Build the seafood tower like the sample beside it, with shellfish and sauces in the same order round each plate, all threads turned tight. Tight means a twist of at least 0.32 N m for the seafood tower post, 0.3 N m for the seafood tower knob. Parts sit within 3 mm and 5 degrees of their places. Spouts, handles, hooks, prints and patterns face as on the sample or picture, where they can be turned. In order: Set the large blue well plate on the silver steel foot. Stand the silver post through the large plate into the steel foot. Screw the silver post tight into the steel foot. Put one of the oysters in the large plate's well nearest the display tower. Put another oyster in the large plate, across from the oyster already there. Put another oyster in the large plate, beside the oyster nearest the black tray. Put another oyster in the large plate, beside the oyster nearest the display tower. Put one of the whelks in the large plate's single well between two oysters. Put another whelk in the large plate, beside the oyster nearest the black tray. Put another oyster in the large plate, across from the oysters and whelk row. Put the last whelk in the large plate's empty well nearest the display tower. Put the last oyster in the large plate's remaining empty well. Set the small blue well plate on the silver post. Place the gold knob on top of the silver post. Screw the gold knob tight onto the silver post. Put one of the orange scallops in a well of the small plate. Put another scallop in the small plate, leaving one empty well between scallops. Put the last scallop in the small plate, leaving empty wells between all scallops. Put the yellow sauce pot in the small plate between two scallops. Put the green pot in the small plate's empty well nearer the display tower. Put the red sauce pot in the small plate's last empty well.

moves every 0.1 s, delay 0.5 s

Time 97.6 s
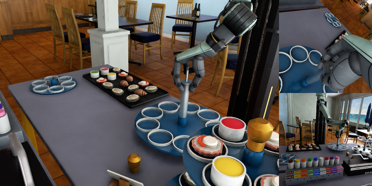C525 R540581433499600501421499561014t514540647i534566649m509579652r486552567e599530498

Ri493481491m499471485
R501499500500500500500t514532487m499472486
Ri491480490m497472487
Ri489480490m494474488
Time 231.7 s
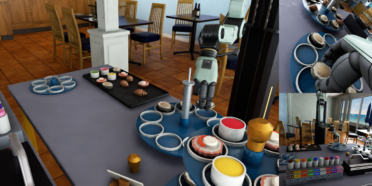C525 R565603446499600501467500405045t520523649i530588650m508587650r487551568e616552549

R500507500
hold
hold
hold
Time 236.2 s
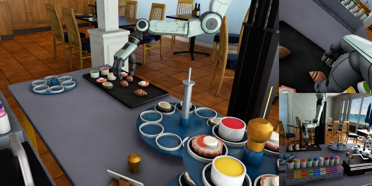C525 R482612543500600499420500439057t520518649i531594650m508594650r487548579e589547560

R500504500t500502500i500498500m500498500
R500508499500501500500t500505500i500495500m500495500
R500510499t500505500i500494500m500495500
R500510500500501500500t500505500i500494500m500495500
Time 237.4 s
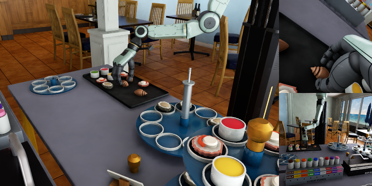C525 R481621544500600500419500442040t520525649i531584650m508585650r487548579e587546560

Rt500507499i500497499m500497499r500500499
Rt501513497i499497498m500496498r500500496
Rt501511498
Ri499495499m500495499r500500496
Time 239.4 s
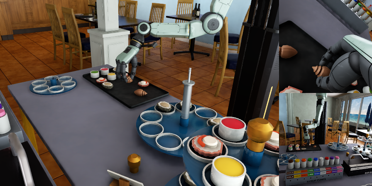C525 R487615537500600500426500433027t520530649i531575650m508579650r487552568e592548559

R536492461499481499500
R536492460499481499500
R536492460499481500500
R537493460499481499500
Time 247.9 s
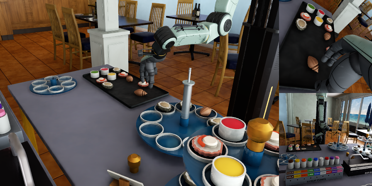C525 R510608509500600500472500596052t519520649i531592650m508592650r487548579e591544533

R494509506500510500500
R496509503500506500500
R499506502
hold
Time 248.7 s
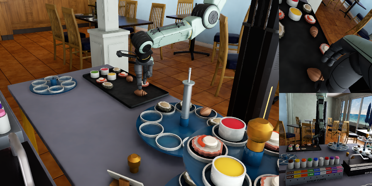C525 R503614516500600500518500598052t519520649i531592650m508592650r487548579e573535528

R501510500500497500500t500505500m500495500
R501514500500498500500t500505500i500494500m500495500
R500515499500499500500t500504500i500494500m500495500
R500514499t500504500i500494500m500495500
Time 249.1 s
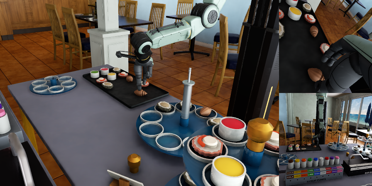C525 R503614516500600500518500598052t519520649i531592650m508592650r487548579e573535528

R500511500t500504500i500494500m500495500
R500506500t500504500i500494500m500495500
Rt500505500i500500499m500495500
Rt500499500m500495500
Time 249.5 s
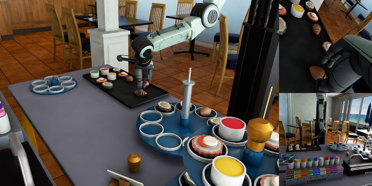C525 R503619516500600500515500599040t520526649i531584650m508586650r487548579e573535528

Ri499501500m500495500
R500501501t500503499m500499499
Rt501509499i499497500m500499499r500500499
Rt501514498i500495499m500497499r500500496
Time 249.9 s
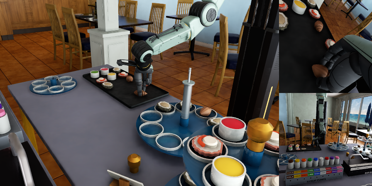C525 R503622516500600500515500599031t519529649i531579651m508580650r487548579e571533526

Rt501514497i500494498m500495498
Rr500500496
Ri499493498m500494498r500500497
Rr500500497
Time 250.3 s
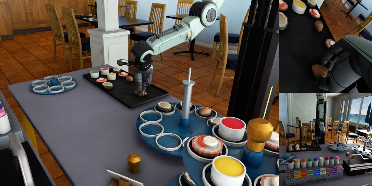C525 R503623516500600500515500599031t519528649i530580650m508576650r487548579e571533527

Rr500501497
R500499500
R500493499r500501497
R500487499500498500500
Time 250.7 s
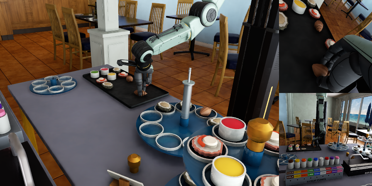C525 R503623516500600500515500599028t520532649i531580650m508577650r487548575e571533527

R500484496500494500500r500501497
R501485492500490500500
R502488488500486500500
R502491485500483500500r500501499
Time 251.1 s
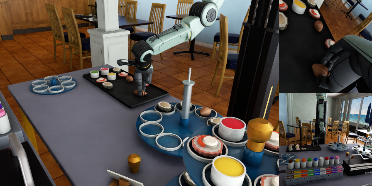C525 R503622516500600500515500599027t520532649i531580650m508577650r487549571e571533527

R502494484500482500500
R502495484500481500500
R502496484500481500500
R502496484500481500500
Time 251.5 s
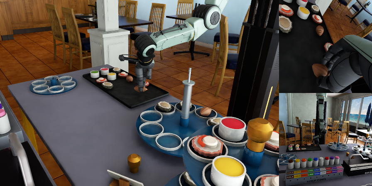C525 R503616514500600500506500600027t520532649i531580650m508577650r487550568e576536528

R502496485500482501500
R502496485500482501500
R502496484499481500500
R503496484499481500500
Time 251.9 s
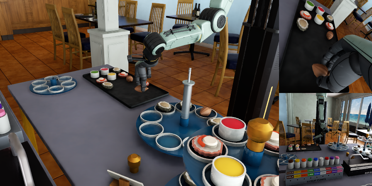C525 R504613506500600500474500597027t520532649i531580650m508577650r487551567e583540529

R502496485500482500500
R502496485500482500500
R502496484499481501500
R503497484500481500500
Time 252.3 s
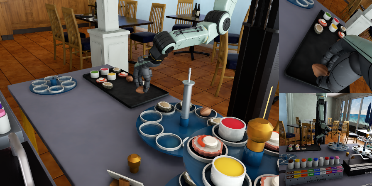C525 R505611499500600500448500585027t520532649i531580650m508577650r487551567e589543530

R502497485500482500500
R502497485499482500500
R502497485499481500500
R502497484500481500500
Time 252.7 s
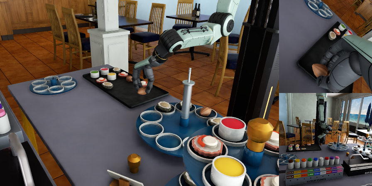C525 R506609492500600500425500567027t520532649i531580650m508577650r487551567e594545533

R503498484500482500500
R502498485499482500500
R502497485499481500500
R502497485499481500500
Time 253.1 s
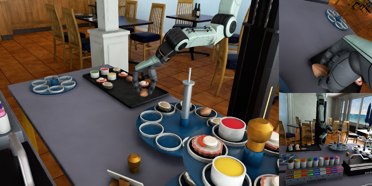C525 R507608486500600500411500546027t520532649i531580650m508577650r487551567e598547535

R502498484499482500500
R502498485500482500500
R502498485500482500500
R502499485499482500500
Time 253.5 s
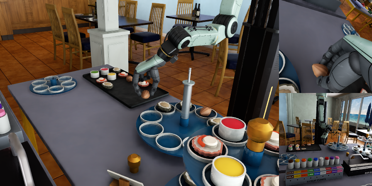C525 R508607478500600500401500514027t520532649i531580650m508577650r487551567e600548537

R502499485499481500500
R502499485499481500500
R502498484499482500500
R502498484500482500500
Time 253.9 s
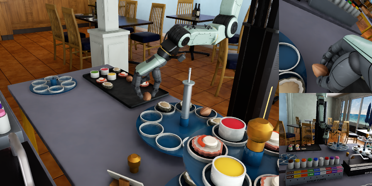C525 R509605471500600501401500485027t520532649i531580650m508577650r487551567e601548538

R502499484500481500500
R502499485499481500500
R502499485499482500500
R502499485499482500500
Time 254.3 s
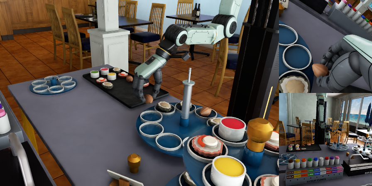C525 R510605464500600500410500457027t520532649i531580650m508577650r487551567e600548538

R502499485500481500500
R502499485500481500500
R502501484500482499500
R501503485500483499500
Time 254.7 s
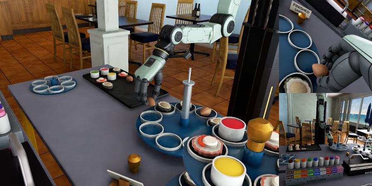C525 R510605457500600500426500433027t520532649i531580650m508577650r487551567e596547536

R501507488499485500500
R501511492499489500500
R501512496
R501511499500499500500
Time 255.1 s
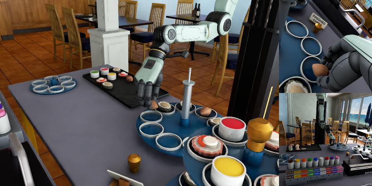C525 R511605450500600500448500415027t520532649i531580650m508577650r487551567e591544533

R501507500
hold
hold
R500501500500499500500t500509498i499495499m500495498
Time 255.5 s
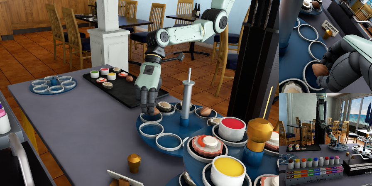C525 R512608445500600500466500406027t520532649i531580650m508577650r487551567e585541528

R500502500500498500500t500503500i500498500m500498500
Rt500499500i500501500m500501500
hold
R500500500i500501500m500501500
R500499500t500499500i500501500m500501500
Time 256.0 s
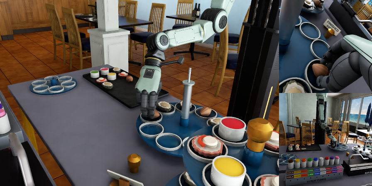C525 R512611445500600500466500406027t520532649i531580650m508577650r487551567e584540528

R500493500t500497500i500503500m500503500
R500486501t500493500i500506500m500509500r500499503
R500482507500501500500t500491500i500509500m500512500r500497507
R500482516500504500500t500490500i500511500m500513500r500498509
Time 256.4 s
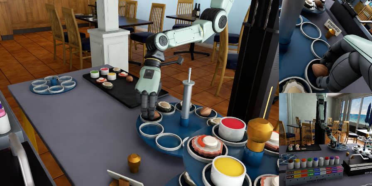C525 R512611445500600500468500405031t519530649i531581650m508578650r487551567e584540528

R500485529500507500500t500490500i500511500m500511500r500498507
R500487540500510500500t500490500i500510500m500510500r500500505
R500491548500512499500t500494500i500506500r500500503
R499495552500512499500
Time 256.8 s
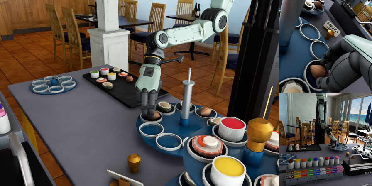C525 R512608445500600500468500405037t519527649i531584650m508582650r487551568e584540528

R499499553501513500500r500500501
R500501553501514500500
R500502554501513500500
R499504554501513500500
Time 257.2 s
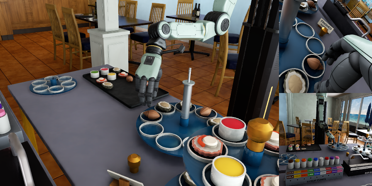C525 R512601457499600500458499409064t519515649i531598650m509597650r487548577e591545536

R500505554501513499500
R500506554501513499500
R499506553501513500500
R499507553501513500500
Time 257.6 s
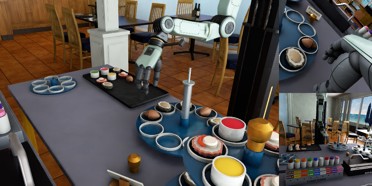C525 R512600480500600499441499419069t519512649i531600650m509600650r487548579e602550547

R500507554501514500500
R500507553501514500500
R499508553501513500500
R499507553501513500500
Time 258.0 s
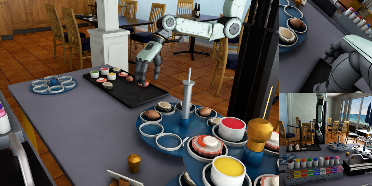C525 R512601504500600499426500432070t519512649i531600650m509600650r487548579e612552555

R500507553501513500500
R500508554501513500500
R499508554501513500500
R499507551502513500500
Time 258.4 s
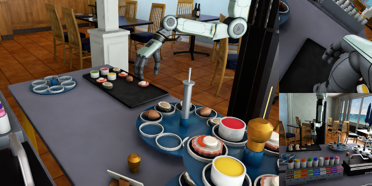C525 R512604527500600499414500449070t519512649i531600650m509600650r487548579e621552557

R499506545502512500500
R500505538501510500500
R500504528501507500500
R499503518501504500500
